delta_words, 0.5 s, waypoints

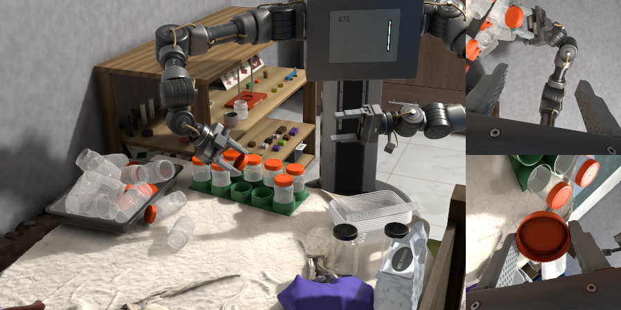R -17 738 1471, 74 67 8, 40 -54 74, 55. L 260 655 1495, -99 0 -11, 3 -95 -32, 76. Base. Camera 923, -2 44 90, 100 5 0

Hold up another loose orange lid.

R right 94 up 61 away 6 tipaway 2 ccw 1 tipright 27 close 10 L left 18 near 2 B500500500
